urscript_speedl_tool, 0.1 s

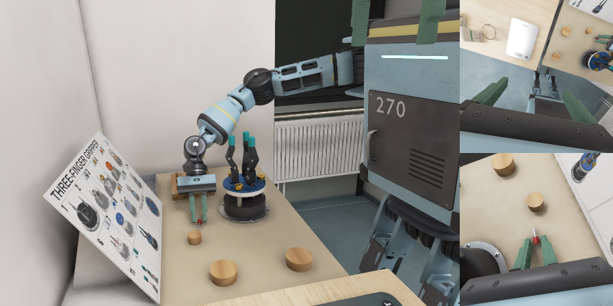R -106 458 751, 6 81 -58, -99 -1 -12, 20. L 219 -7 442, 0 100 0, -28 0 96, 110. Base. Camera 473, -1 33 94, 100 4 0

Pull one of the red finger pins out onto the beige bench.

speedl(in_tool([0.000, 0.000, 0.000, 0.00, 0.00, 0.00]), a=5) # right
rq_move(193) # right
speedl(in_tool([0.000, 0.000, 0.000, 0.00, 0.00, 0.00]), a=5) # left
rq_move(0) # left
set_base([0.000, 0.000, 0.00])
